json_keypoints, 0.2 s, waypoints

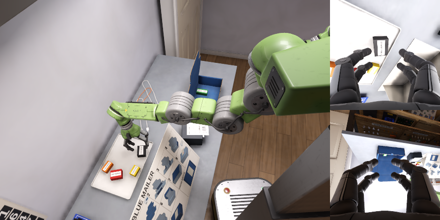R 562 -134 258, 8 74 -67, -99 11 0, 28, tips 18 -22 146, 18 22 146, -18 22 146, -18 -22 146. L 213 655 85, -18 -21 -96, 2 -98 21, 60, tips 18 38 146, 18 -38 147, -18 -37 146, -18 37 146. Base. Camera -308 451 1036, 61 5 -79, -3 -100 -9
{"right": {"points": [552.6, -222.4, 337.7, 586.0, -136.2, 257.5, 538.7, -131.0, 257.5], "thumb": [18.4, -21.8, 146.3], "index": [18.4, 21.8, 146.1], "middle": [-18.4, 22.1, 145.9], "ring": [-18.4, -22.0, 146.5]}, "left": {"points": [235.3, 679.5, 200.6, 213.9, 615.7, 93.6, 212.6, 693.4, 77.1], "thumb": [18.3, 37.8, 146.4], "index": [18.4, -37.7, 146.5], "middle": [-18.4, -37.5, 146.4], "ring": [-18.4, 37.4, 146.3]}, "base": [0.0, 0.0, 0.000]}

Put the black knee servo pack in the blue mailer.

{"right": {"points": [553.1, -222.6, 337.3, 586.6, -136.2, 257.3, 538.9, -131.0, 257.4], "thumb": [18.7, -22.5, 145.9], "index": [18.4, 22.4, 146.0], "middle": [-18.4, 22.0, 145.9], "ring": [-18.4, -22.2, 146.6]}, "left": {"points": [235.3, 678.4, 172.6, 214.6, 615.9, 64.6, 213.4, 694.2, 49.0], "thumb": [18.3, 38.0, 146.4], "middle": [-18.4, -37.7, 146.4], "ring": [-18.4, 38.0, 146.3]}, "base": [0.0, 0.2, 0.000]}
